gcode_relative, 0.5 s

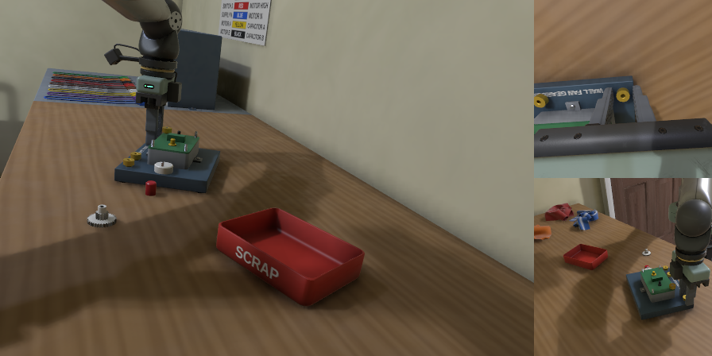R 593 436 37, 0 0 -100, 40 91 0, 27. Camera 449 -385 256, 42 85 -32, 91 -40 14

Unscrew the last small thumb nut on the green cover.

G91 G1 X-0.2 Y0.0 Z21.3 A0.0 B0.0 C0.0 S26.6
